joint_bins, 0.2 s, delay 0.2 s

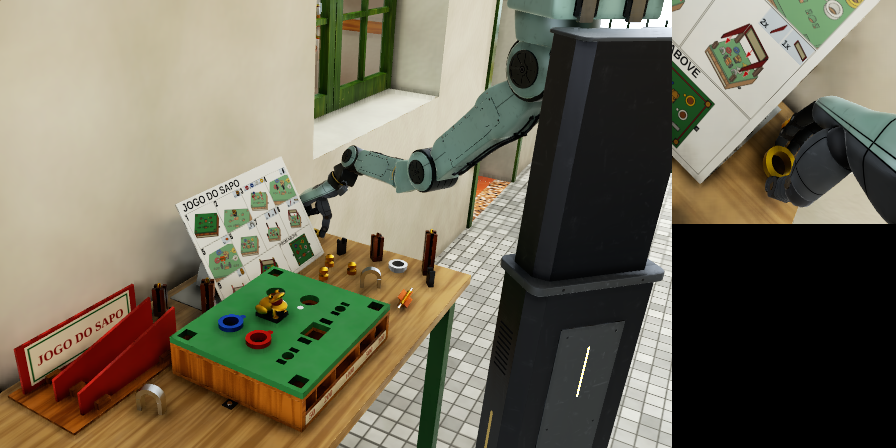R joints -14 39 43 29 -57 -53, 732 262 31, 0 0 -100, 55 83 0, 43, tips 20 25 148, 31 86 150, 8 87 150, -13 50 69. Torso joints 718. Base. Camera -943 705 857, 87 -27 -42, -28 -96 4

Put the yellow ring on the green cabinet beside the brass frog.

128 127 131 127 126 129 62 128 128 128 128 128 128 128 128 128 128 128 128 142 128 128 128
